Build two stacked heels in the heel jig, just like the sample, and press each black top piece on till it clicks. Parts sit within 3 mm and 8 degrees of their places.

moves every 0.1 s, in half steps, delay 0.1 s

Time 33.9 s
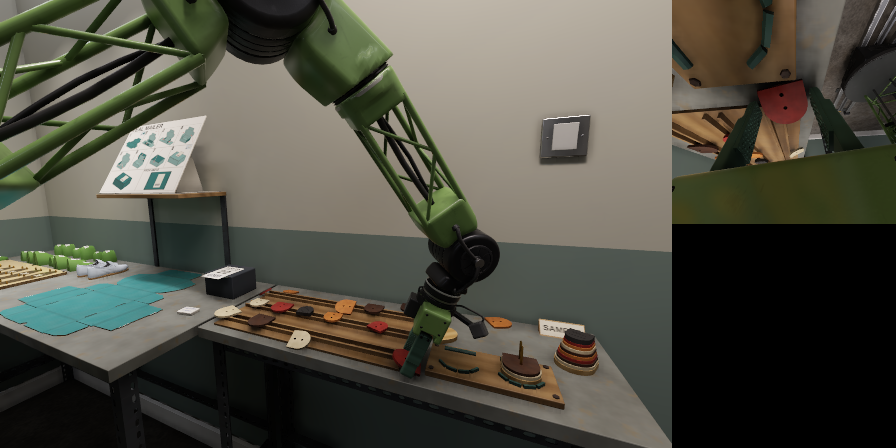C508 R535583386467593516471506404063e482440346

hold
hold
hold
hold
R505486497500494497500
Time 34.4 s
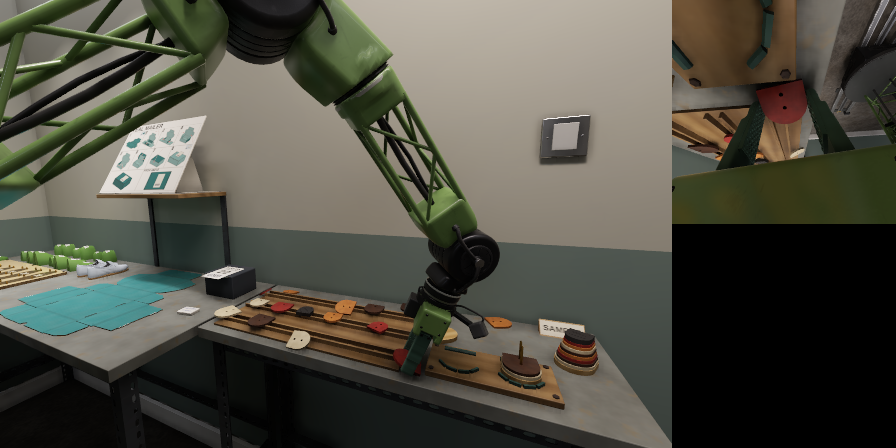C508 R535583386467593516471506404054e482440346

R515460494504482492500
R541442488508460484500
R575444481512434475500
R600456478511416470500
R609464477508412470500
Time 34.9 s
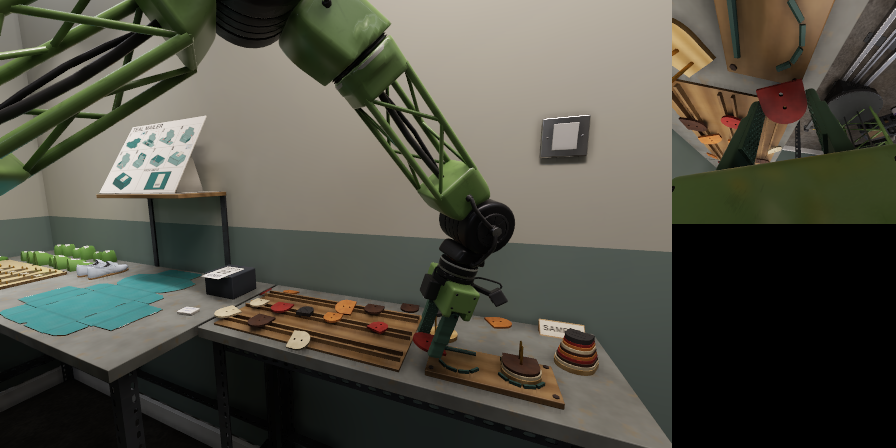C508 R550570382478597511519515403054e481436343

R610472476504414470500
R612476475502414472500
R610476476499414474500
R594480480497428478500
R568486486496446483500
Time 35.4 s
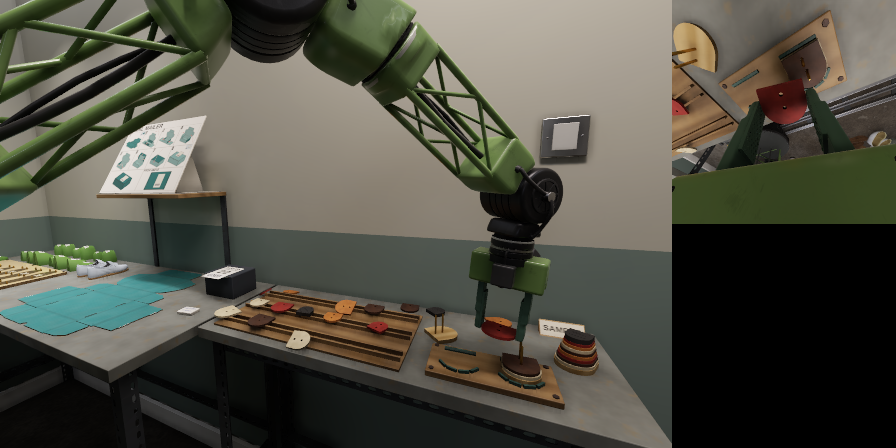C508 R578563376496600502584504445054e486443341

R539492492496470491500
R513498498498490497500
hold
R500500500
R500502500
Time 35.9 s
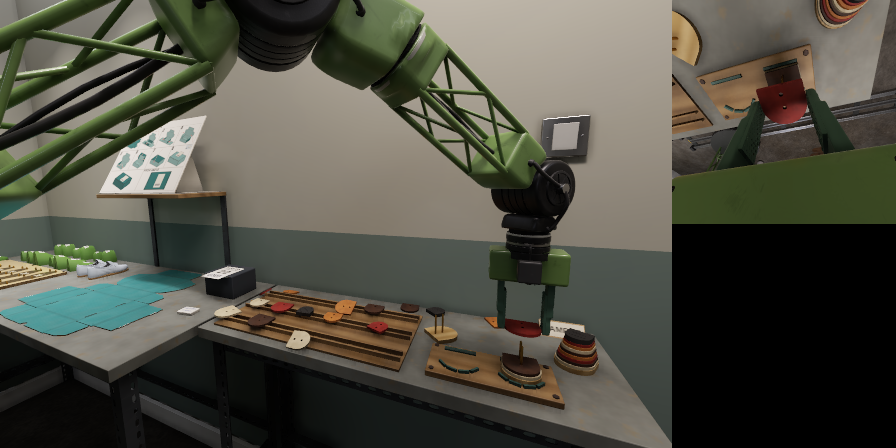C508 R583562375500600500590500457054e487444341

R500512500503498500500
R502524499
R500530497
R500528500502500499500
R500520500
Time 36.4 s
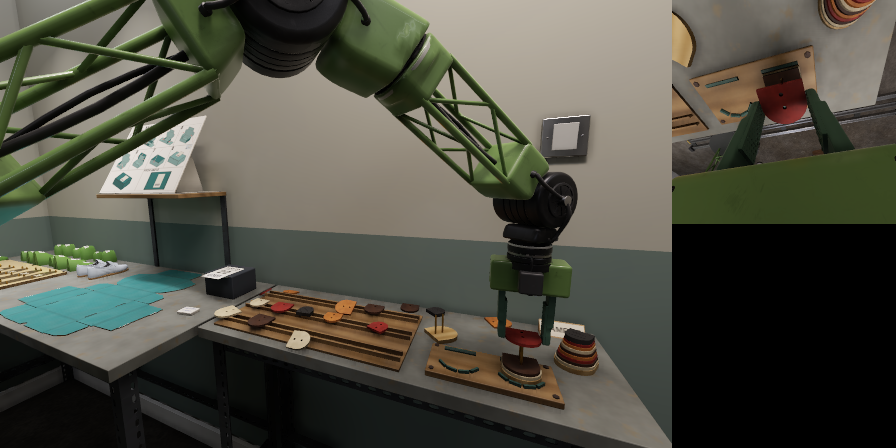C508 R583568375500600501591500458054e489446341

R500516500
R500516500
R500520500
R500526500
R500530500
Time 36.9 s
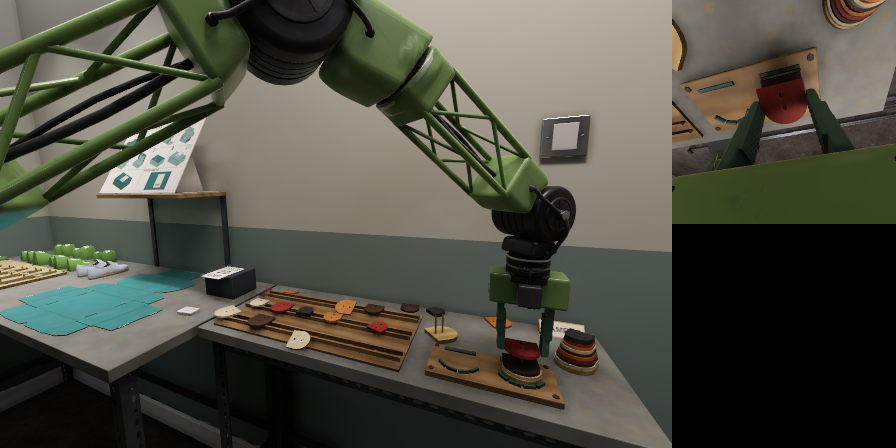C508 R583573375500600501591500458054e491449341

R500528500
R500524500
R500514500
hold
hold
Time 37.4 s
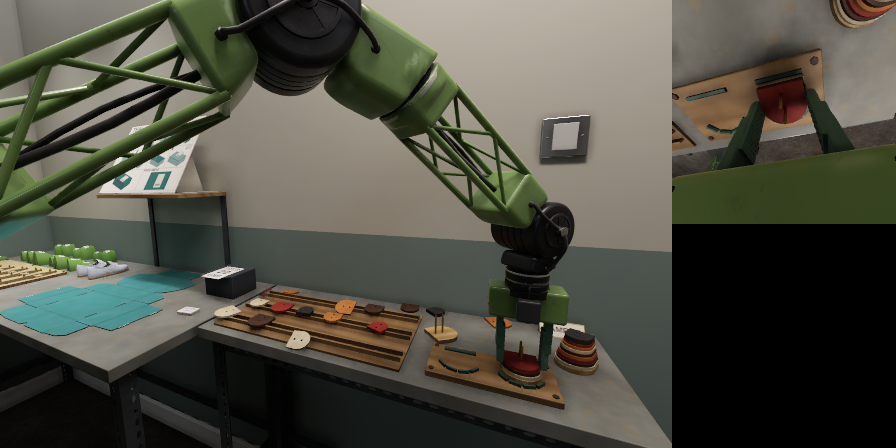C508 R583578375501600501591500458054e492451342

R500502500500500500510
R500502500500500500506
hold
hold
R500500500
R500476500
